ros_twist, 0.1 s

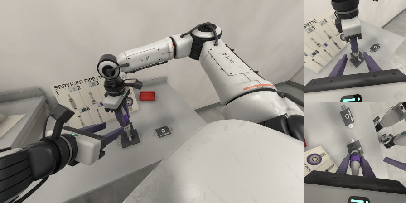R 444 -172 170, 0 -1 -100, -61 79 0, 41. L 399 -99 224, 40 -65 -64, -85 -52 0, 66. Base. Head -43 41. Camera 131 -58 552, 55 -52 -66, -68 -73 0

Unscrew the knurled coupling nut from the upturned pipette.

right_twist: {linear: {x: 0.000, y: 0.000, z: 0.000}, angular: {x: 0.00, y: -0.04, z: 2.06}}
right_gripper: {position: 0.031}
left_twist: {linear: {x: 0.000, y: 0.000, z: 0.000}, angular: {x: 0.00, y: 0.00, z: 0.00}}
left_gripper: {position: 0.066}
cmd_vel: {linear: {x: 0.000, y: 0.000}, angular: {z: 0.00}}
head: {pan: 0.00, tilt: 0.00}
